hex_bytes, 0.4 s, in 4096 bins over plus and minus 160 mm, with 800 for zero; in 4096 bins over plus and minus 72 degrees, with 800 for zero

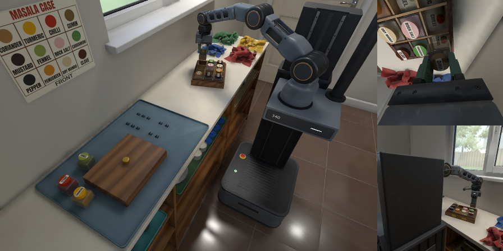R 102 578 1280, 0 100 0, -98 0 17, 35. Base. Camera 703, 1 69 72, 100 -2 0

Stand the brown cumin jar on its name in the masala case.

7F280795A8008007F1B88800800800
